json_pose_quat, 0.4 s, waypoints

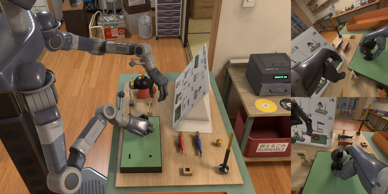R 443 -88 80, 27 42 -87, 87 -50 3, 39, tips 16 19 124, 24 74 125, 7 74 125, -10 41 64, -22 40 57. L 531 32 152, -12 -21 -97, -61 79 -10, 36, tips 15 -21 124, 24 -72 125, 6 -72 125, -10 -40 66, -21 -39 60. Base. Camera 310 -951 975, 13 77 -63, 98 -19 -3
{"right": {"position": [0.443, -0.088, 0.080], "rotation": [0.119, -0.834, -0.487, -0.231], "gripper": 0.039, "thumb": [0.016, 0.019, 0.124], "index": [0.024, 0.074, 0.125], "middle": [0.007, 0.074, 0.125], "ring": [-0.010, 0.041, 0.064], "little": [-0.022, 0.040, 0.057]}, "left": {"position": [0.531, 0.032, 0.152], "rotation": [0.091, 0.316, -0.941, 0.082], "gripper": 0.036, "thumb": [0.015, -0.021, 0.124], "index": [0.024, -0.072, 0.125], "middle": [0.006, -0.072, 0.125], "ring": [-0.010, -0.040, 0.066], "little": [-0.021, -0.039, 0.060]}, "base": [0.000, 0.000, 0.000]}

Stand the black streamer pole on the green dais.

{"right": {"position": [0.435, -0.104, 0.112], "rotation": [0.122, -0.836, -0.482, -0.232], "gripper": 0.040, "thumb": [0.015, 0.020, 0.124], "index": [0.023, 0.074, 0.125], "ring": [-0.010, 0.040, 0.065], "little": [-0.022, 0.040, 0.059]}, "left": {"position": [0.531, 0.031, 0.152], "thumb": [0.015, -0.021, 0.125], "ring": [-0.010, -0.040, 0.067]}}
